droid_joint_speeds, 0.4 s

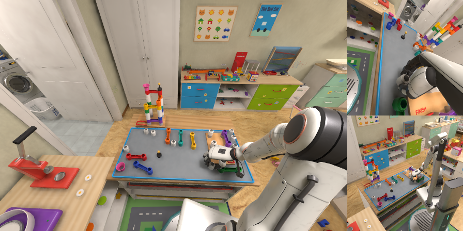R joints 12 23 132 49 50 -155, 449 56 848, 1 0 -100, 24 97 0, 29, tips 21 42 176, 33 93 178, 9 93 177, -14 58 82, -31 59 74. Torso joints 557. Base. Camera 20 183 1633, 70 24 -68, 32 -95 0

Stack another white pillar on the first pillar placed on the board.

[-0.10, -0.14, -0.25, 0.01, -0.10, 0.74, 0.89, 0.000, 0.000, 0.000, 0.000, 0.000, 0.000, 0.000, 0.000, 0.000, -0.002, 0.004, -0.003, -0.001, 0.002, -0.004, 0.000, 0.000, 0.000, 0.000]
